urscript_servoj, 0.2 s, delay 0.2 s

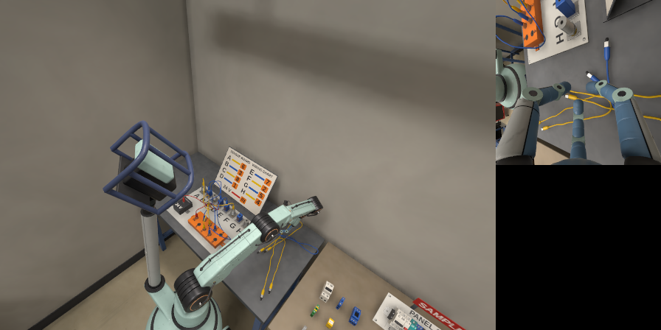R joints 12 54 45 24 107 31, 535 -24 105, -44 46 -77, 57 -52 -64, 28, tips 0 -22 147, 19 11 147, -19 11 147. Torso joints 262. Base. Camera -209 -363 1191, 60 48 -64, 67 -74 7
servoj([0.2111, 0.9350, 0.7855, 0.4139, 1.8626, 0.5349])
rq_move(205)
set_thumb([0.000, -0.022, 0.147])
set_index([0.019, 0.011, 0.147])
set_middle([-0.019, 0.011, 0.147])
set_torso([0.262])
set_base([0.000, 0.000, 0.0000])

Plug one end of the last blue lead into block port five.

servoj([0.2140, 1.0253, 0.7571, 0.4286, 1.8043, 0.5905])
set_thumb([0.000, -0.021, 0.147])
set_index([0.018, 0.011, 0.147])
